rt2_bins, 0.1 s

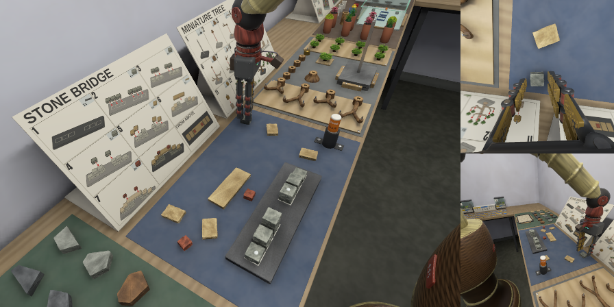R 728 -256 50, 1 0 -100, -19 98 0, 43. Base. Camera 397 365 545, 39 -60 -70, -86 -51 -4

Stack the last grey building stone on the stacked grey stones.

0 128 128 125 128 128 128 172 128 128 128
